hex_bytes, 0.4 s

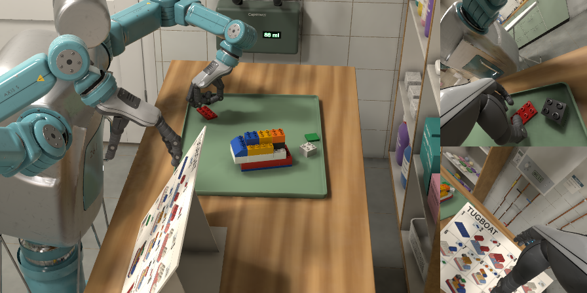R -148 716 1084, 0 100 0, 100 0 -9, 96, tips 15 -12 123, 21 106 124, 4 106 125. L -53 1007 1763, 0 100 0, 86 0 51, 15, tips 18 -26 106, 17 -68 108, 6 -43 74. Base. Camera 1036, -1 54 84, 100 1 0

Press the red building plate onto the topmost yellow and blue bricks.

8008008008008008000008008008008008008008008008007FE8048EA800800800D72800800800800800800800800800800800800
